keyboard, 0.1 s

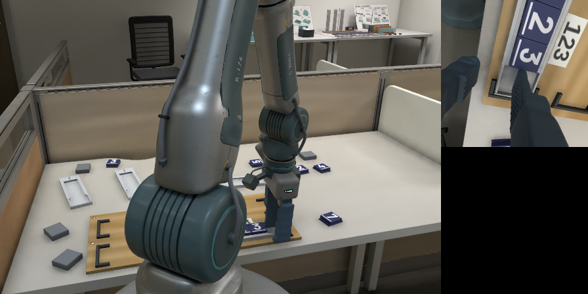R 116 500 771, -3 100 9, -23 -9 97, 44. Base. Camera 532, 0 38 93, 100 0 0

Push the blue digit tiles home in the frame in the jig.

> r6 w1
